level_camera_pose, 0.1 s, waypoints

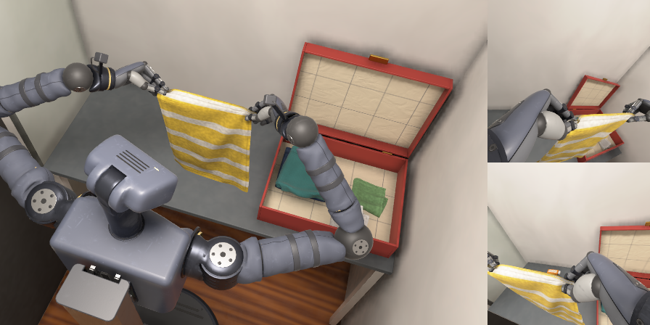R 83 957 782, -67 71 22, 31 0 95, 0, tips 14 39 125, 21 51 126, 5 51 125, -12 47 122, -27 49 109. L -157 957 859, 84 47 -28, -31 0 -95, 0, tips 17 -40 125, 21 -49 125, 2 -47 125, -13 -47 121, -28 -49 109. Base. Camera 1484, 6 83 55, 100 -7 0
R521739446433571522531500595000t500500500i500500500m500500500r500500500l500500500 L461739465584547472469500405000t500500500i500500500m500500500r500500500l500500500 B500500500

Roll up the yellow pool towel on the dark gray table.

R515739443433571522531500595000t505535482i498480490m500491495 L455739462t503467483i497520491m503509495l500499500
